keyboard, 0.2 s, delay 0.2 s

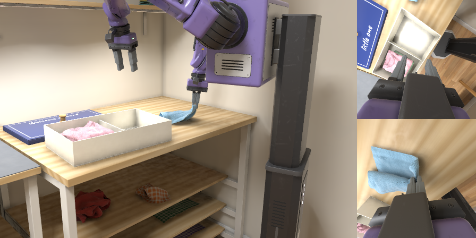R 83 379 1589, -9 100 0, 100 9 2, 5. L -185 160 1263, 11 97 22, 89 0 -47, 50. Base. Camera 455, 0 27 96, 100 -1 0

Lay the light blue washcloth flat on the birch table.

R> d14 f12 s3 l2 x5
